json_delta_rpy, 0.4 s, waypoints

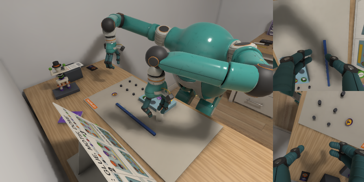R 423 -322 118, 0 0 -100, 90 44 -1, 65, tips 0 -47 145, 12 34 135, -12 35 136. L 531 124 109, 0 1 -100, 98 -18 -1, 34, tips 0 26 146, 12 -25 147, -12 -25 147. Base. Camera 880 442 557, -51 -63 -59, -75 66 -5

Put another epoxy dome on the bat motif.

{"right": {"rotation": {"roll": 0.1, "pitch": 0.0, "yaw": 0.0}, "grip": 0.35, "thumb": {"thumb_x": 0.0, "thumb_y": 17.3, "thumb_z": -13.3}, "index": {"index_x": 0.0, "index_y": -1.2, "index_z": -3.1}, "middle": {"middle_x": 0.0, "middle_y": -6.8, "middle_z": -6.1}}, "left": {"position": {"x": 23.5, "y": -98.9, "z": -49.0}, "rotation": {"roll": -0.3, "pitch": -0.6, "yaw": 7.5}, "thumb": {"thumb_x": 0.0, "thumb_y": 0.1, "thumb_z": 0.2}, "index": {"index_x": 0.0, "index_y": -0.1, "index_z": -0.1}, "middle": {"middle_x": 0.0, "middle_y": 0.7, "middle_z": -0.1}}, "base": {"forward": -0.1, "left": 0.0, "turn_left": 0.0}}
